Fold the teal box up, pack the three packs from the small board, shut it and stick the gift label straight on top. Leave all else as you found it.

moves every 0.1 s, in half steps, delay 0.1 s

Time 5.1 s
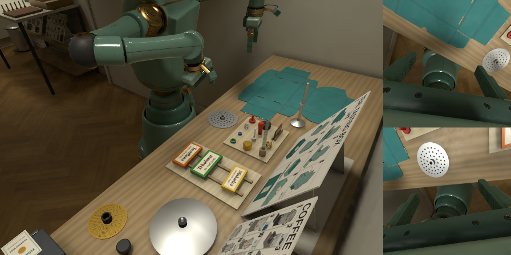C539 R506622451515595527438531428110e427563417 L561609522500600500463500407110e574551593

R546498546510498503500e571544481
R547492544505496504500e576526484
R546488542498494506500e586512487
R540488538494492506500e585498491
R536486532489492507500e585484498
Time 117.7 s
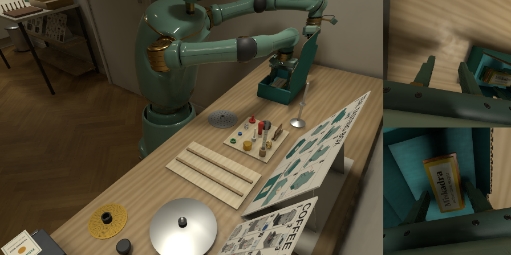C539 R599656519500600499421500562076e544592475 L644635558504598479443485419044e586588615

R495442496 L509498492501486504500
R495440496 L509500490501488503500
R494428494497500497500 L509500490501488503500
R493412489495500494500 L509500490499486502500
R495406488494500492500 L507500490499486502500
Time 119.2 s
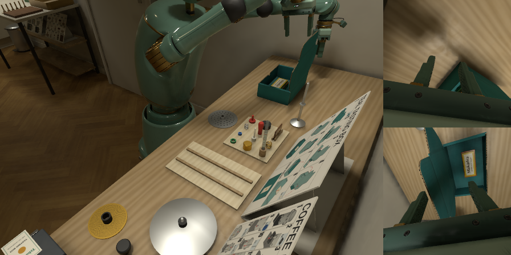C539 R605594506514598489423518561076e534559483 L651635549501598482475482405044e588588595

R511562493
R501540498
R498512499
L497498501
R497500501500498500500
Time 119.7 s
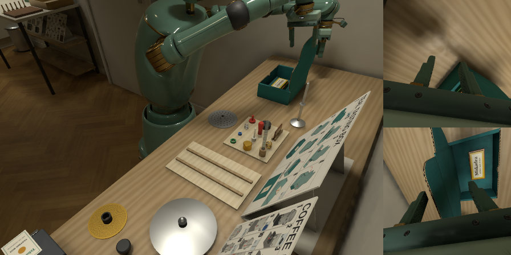C539 R609604503514598489423518561076e536564481 L651635549501598482475482405044e588588595

hold
R497498501500500500460 L498498499500500500540
R497498501500500500460 L497498501500500500540
R498498499500500500460 L499498502500500500540
R500498500500500500464 L500498500500500500527
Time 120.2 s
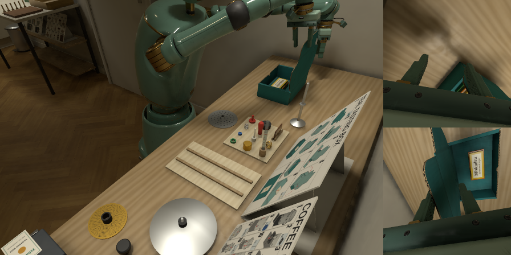C539 R609604503514598489423518561043e536564480 L651635549500598482475482405068e588588595

hold
hold
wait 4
R497498501
hold
hold
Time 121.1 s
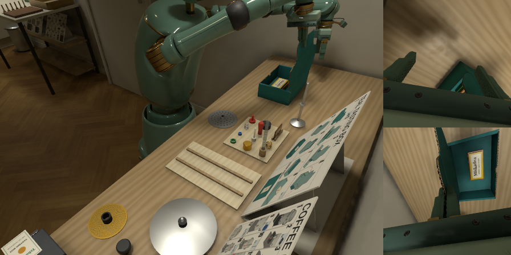C539 R609604503514598489422518560002e536564481 L651635549500598482475482405110e588588594

hold
R498500499 L487500507
R498504499 L477502514e498488547
L471500524502504494500
R500504500 L468498530503508490500
L461498525502510488500
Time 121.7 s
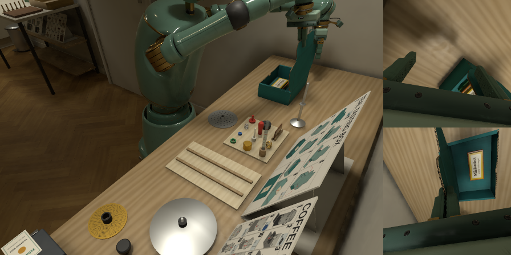C539 R609604503514598489422518561002e536564480 L648636551501598482475483405110e588586604

L453498515498510487500
L446498498493510481500
L447496481493510477500
L455496465493512475500
L465496453492512472500
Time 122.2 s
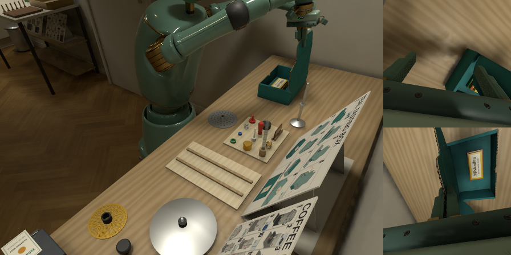C539 R608604503514599490422517560002e536564480 L634636553517596480464487408110e583585623

L480496452491510474500
L490496453492510479500
L499496456491510481500
L506498460491510482500
L511498466493508487500
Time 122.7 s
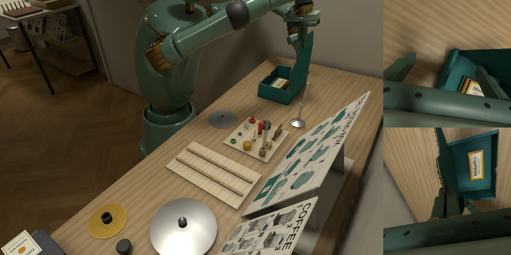C539 R609604503514598489422518560002e536564480 L629635543535589472455490411110e583586625

L509498478497506495500
L497498501504510501500
L482498524510516507500
L476498536512520510500
L475498540511520512500
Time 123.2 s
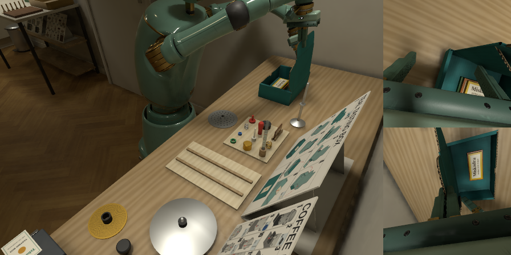C539 R609604503514598489423518561002e536564480 L629635539536588468444493417110e583587624

L472504548510512522500
L475510553507506530500
L484508537504502520500e494496513
Le497492503
hold
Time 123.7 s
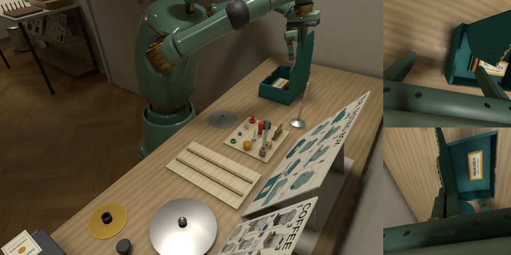C539 R609604503514598489423518561002e536564480 L623636550518594471437488423110e581587630

hold
hold
hold
hold
R500504500500500500540
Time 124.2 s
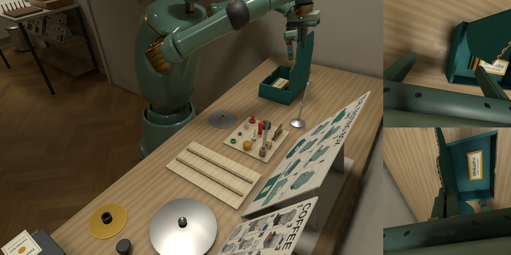C539 R609604503514598489423518561002e536564480 L623636551517594472438488423110e580586630

R500504500500500500540
R500500500500500500540
R497496501500500500540
R497498501501500498540
R500500500501498498535
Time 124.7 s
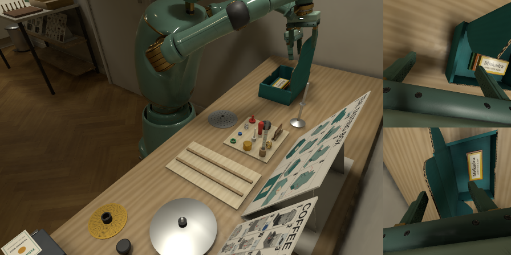C539 R609605503514598489423518561084e537565481 L623636551517594472438488423110e580586630

hold
R498498499500500500500
R490490486 L497476501506508500500
R476478457 L494436500517526499500
R464476440 L489414494523542495500
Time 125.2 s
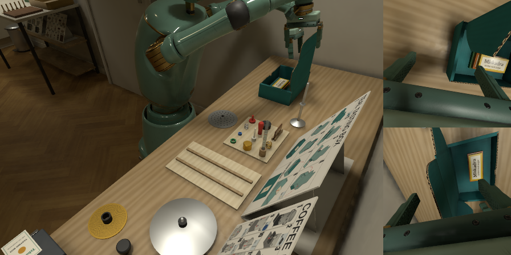C539 R608604500514598489423518561110e536564478 L623633551515595474434491426110e581585630

R463482446 L486416491519552491500
R466488454 L487426489513558492500
R468492456 L488430486511560491500
R468494450497488501500 L486430477513560492500
R473496441497464503500 L487432469513562492500
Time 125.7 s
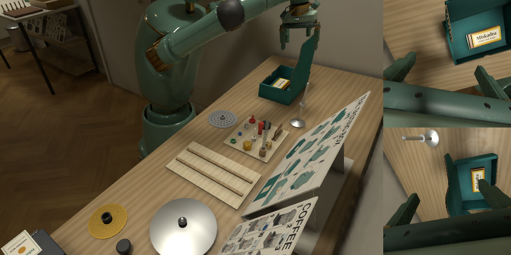C539 R599600488515598489423518561110e528558460 L620613549513597481407505463110e581575622

R476502438495448503500 L489438461511560491500
R478510438495444503500 L491446455511560491500
R480516439495444503500 L492454447511560491500
R483524442495442503500e470524442 L495462437511558491500
R485534449495442503500 L496472434512558489500
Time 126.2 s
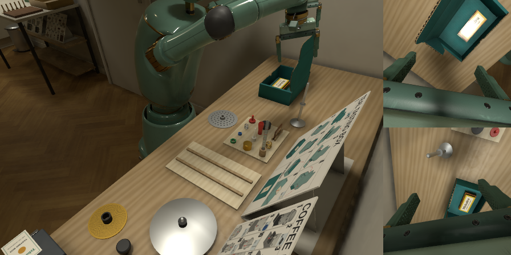C539 R593602471518598492404519519110e519558444 L617597537511598486404514523110e582568606

R487546454495444503500 L499482430512560489500
R492552466494444500500 L511494438509546492500
R496560480494444500500 L528510450503522497500
R501564492495444503500 L533532469501504498500
R504566501495444503500 L519558485
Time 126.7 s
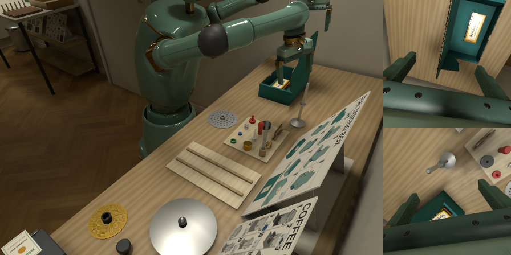C539 R590615460520598497408518465110e514567432 L620594520512599489424516563110e582569584

R503566509496444501500 L505554497
R505564516496444501500 L501524503
R503548516496456501500
R499522508497480501500 L497498501
hold
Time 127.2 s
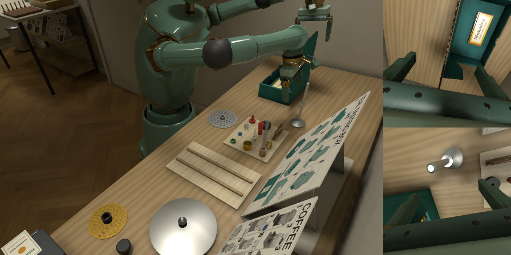C539 R592633462519598503439514422110e517576430 L623603518513599489424517563110e584575583

hold
hold
L500500500500500500460
L500498500500500500460
L497498501500500500460
L497498501500500500460
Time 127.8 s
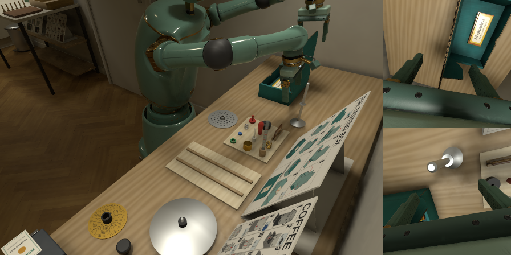C539 R592634462518598503439514422110e517576430 L623603518513599489424517563086e584575583

L499498502500500500460
L498498499500500500467
L498498499
hold
hold
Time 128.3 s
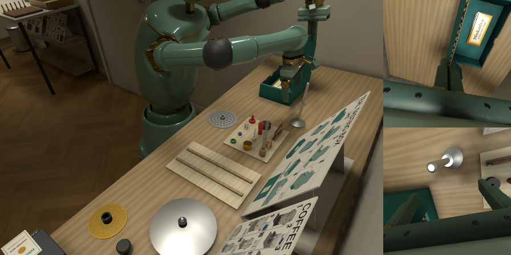C539 R592634462518598503439514422110e517576430 L623603518513599489424517563002e584575583

hold
R491508510 L499502502
R479516519500502500500 L499504502
R469512524496502501500
R464502528492502499500 L500504500
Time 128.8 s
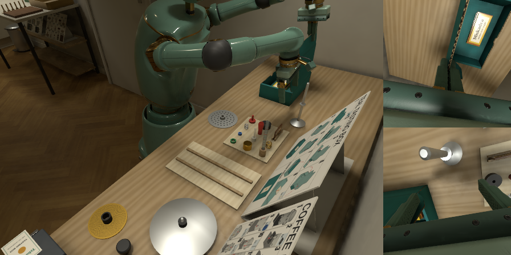C539 R589636464518598502438513423110e516577429 L622603518513599489424517563002e584575584

R466498540490500497500
R473498552487500494500
R487498561484500491500
R503496564480500490500
R518494556477500486500
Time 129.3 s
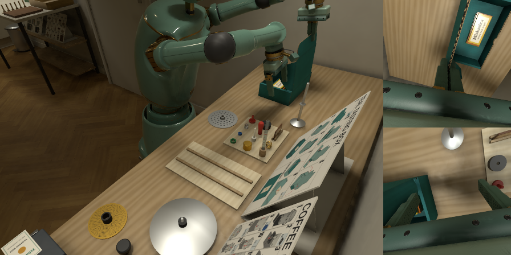C539 R583636477523597489437507423110e518573433 L622603518512599489425516564002e584575583

R528494545478498485500
R533494534480498485500
R538494525482498484500
R541496515484498484500
R540496506488500486500
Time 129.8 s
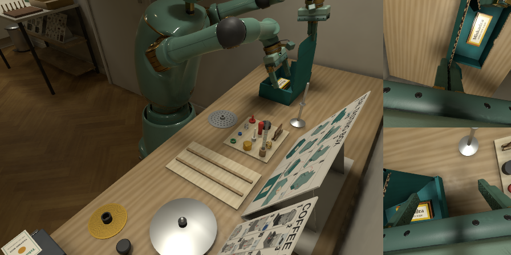C539 R591635487536589471437500422109e527567448 L622603518513599489425517563002e584575583

R534496500493500489500
R519498500
R474504517511498504500
R428510536526498510500
R417512530531500514500
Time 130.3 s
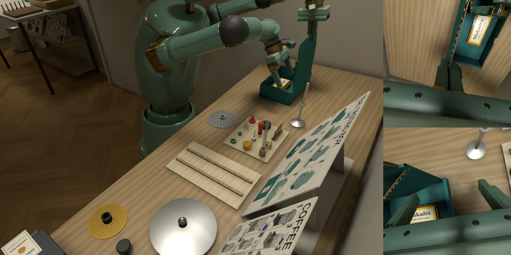C539 R592635490539588472438503422110e529568451 L623603518513599489424517563002e584575583

R428514515533498515500
R437530488534496513500
R446546464534496513500
R480550464532496512500
R512546475528496511500
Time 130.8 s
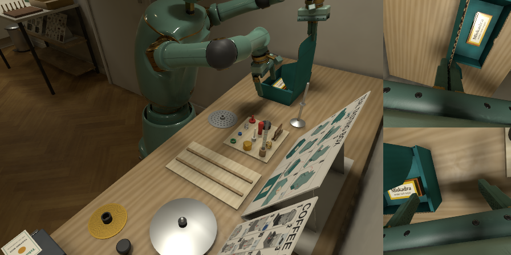C539 R575643488528596502439520424110e519577432 L623603518513599489424517563002e584575584

R515528486517496505500
R504508495
R500500500502500501500
hold
hold
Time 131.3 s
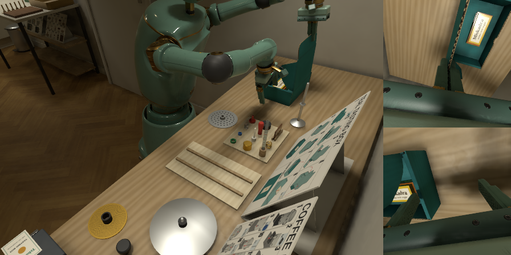C539 R577649486525596513439526425110e516585426 L622603518513599489424517563002e584575584

R497508501
R497516501
R497520501
R500518500 L501504498497500497500
R500514500 L508506494485500483500
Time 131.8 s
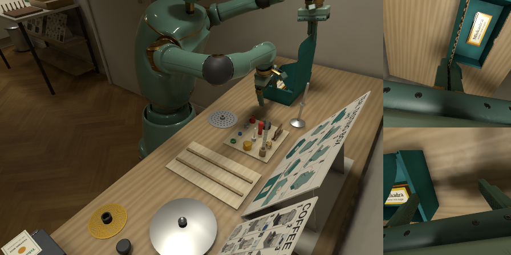C539 R577652486525596514440526425110e516587426 L622603518513599489424517563002e584575583

R498514499 L516506488471500466500
R498514499 L522510484465500457500
L523514482462500454500e514554576
L519518485459500451500
L516520488459500451500
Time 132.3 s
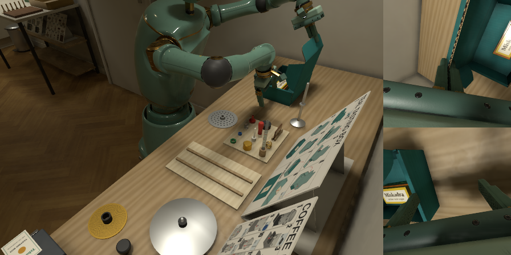C539 R577652486527595515440529425110e515588425 L627605515545581463438559552002e587584599

L514522488461500452500
L514524488461500452500
L515528486461500452500
L515530486459498451500
L514530488461498452500
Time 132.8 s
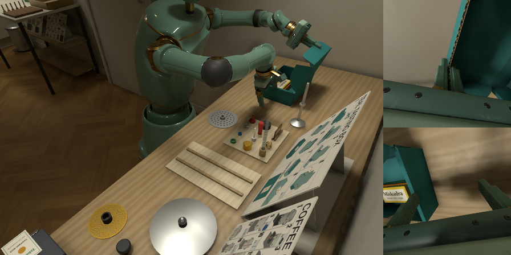C539 R577652486527595515440529426110e515589425 L631610511573530439477595519002e587607615

L510528488464500455500
L505520491479500472500
L501512496494500492500
hold
hold
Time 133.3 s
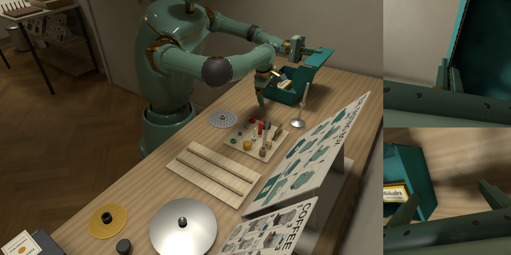C539 R577653486527595515440529426110e515589425 L633614510576494436505600496002e581628616

L483492514516498522540
L466478529532498539540
L453466535538500546537e521396519
L444460537541500551500e519384506
L436452530542500551500e516382488
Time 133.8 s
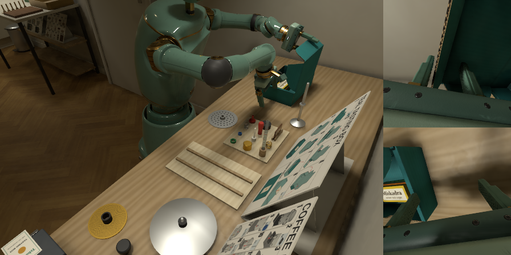C539 R577653486527595515440529426110e515588425 L625609516574529439477596518060e584614619

L431444518541502549500
L444438493538502546500
L468436461535500541500
L493446431531500535500
L514468410526500531500
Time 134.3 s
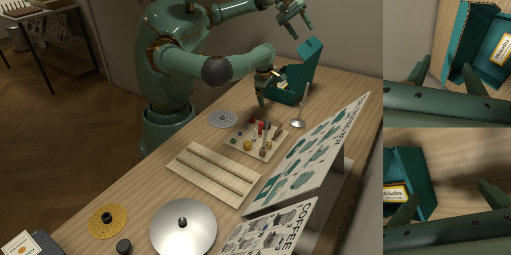C539 R577653486527595515439529426110e515588425 L612594513551574457443567548060e587584607

L526502412521500526500
L526538426517500520500
L520542452510500514500
L510522480
L503506497
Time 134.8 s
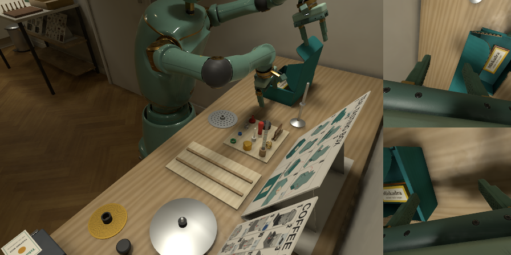C539 R577653486527595515440529426110e515588425 L617597494534590471431544557060e582576576

hold
hold
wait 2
L502500501
L503500499502500501500
hold
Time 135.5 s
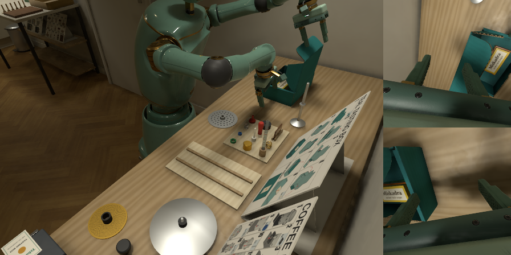C539 R577653486527595515440529426110e515588425 L618598494535589470432545557060e582577575

hold
hold
L493516508501502503500
L486534517503504503500
L471536531505502506500
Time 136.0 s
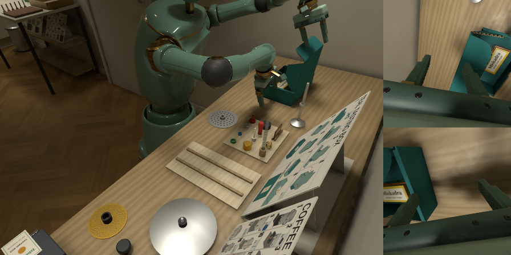C539 R577653486527595515440529426110e515588425 L617599495533590471432544558060e583578575

L456532540506500506500
L450536545506500508500
L451542543508500509500
L456550539508500509500
L460554533508502509500
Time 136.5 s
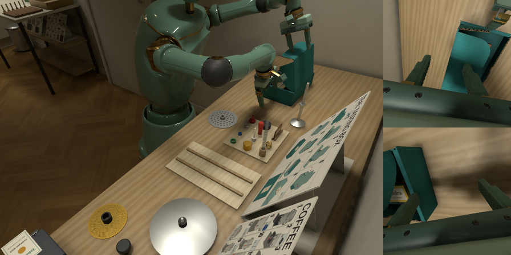C539 R577653486527595515440529426110e515588425 L606610505528593476430537561060e586581587

L466558529
L471562524
L477562518
L485560514
L491554508
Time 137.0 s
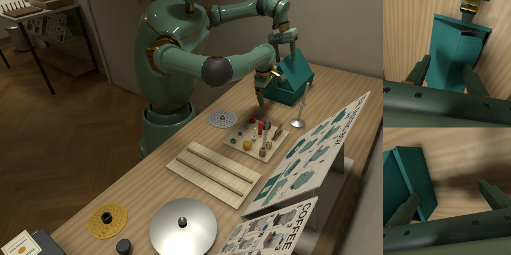C539 R577653486527595515439529426110e515588425 L598623512525595478429533562060e588588595

L494548505
L495542503
L497536501
L499534502
L499532502
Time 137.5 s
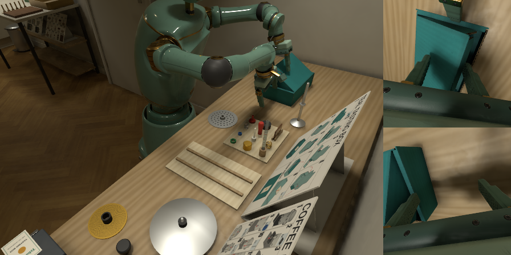C539 R577653486527595515439529426110e515588425 L595637515524595479429532563060e589595597

L500522500
L497518501501500503500
L492512506509500511500
L485508514519500521500
L477506520521500526500
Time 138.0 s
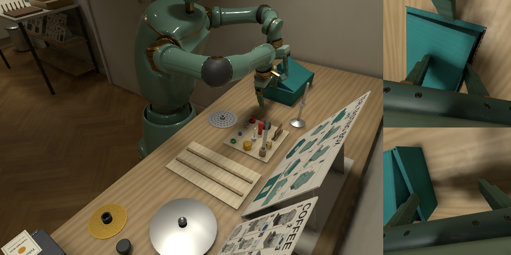C539 R577653486527595515439529426110e515588425 L594642516522596481428529563061e589598598

L471508524521500526500
L477516520517500518500
L484522512513500512500
L492522506
L497518503
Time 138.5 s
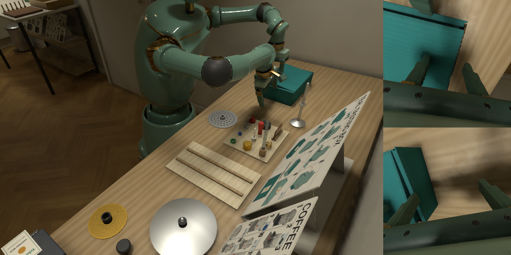C539 R577653486527595515440529426110e515588425 L589645520505600496425506566060e589595594

L499512504
L499508502
hold
hold
L500500500
R496500499e506494508 L500492500e496488499
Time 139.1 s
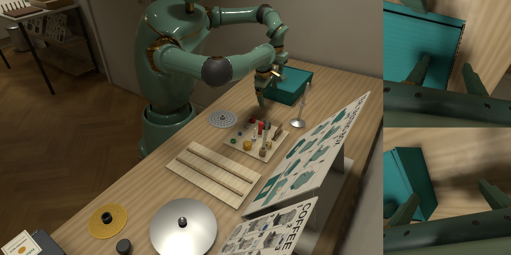C539 R577653486527595515440529426110e515588425 L588649521503600498425504566060e589597594

R496484501e501480511 L498476499e492470499
R496466501496500501500e496466513 L497458501e485454501
R496450501e489456513 L496448501e480446502
R497444501e488452513 L497446501e481444500
R500454500e490458512 L499454502e483452501
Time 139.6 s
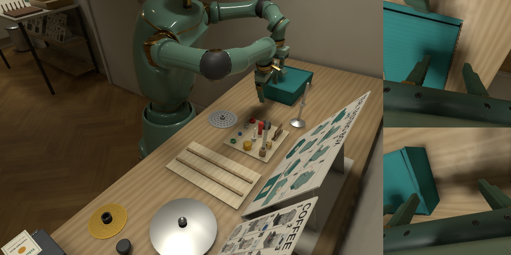C539 R577645486526596513440527425110e514582427 L588640521503600498425504566060e586587594

R500466500e492466512 L500464500e485462501
R498464499e490466512 L498466499e484464499
R497458501e490460512 L498460499e483460501
R499460502e492460512 L499458502e483460501
R500462500e492462512 L499462502e484462499
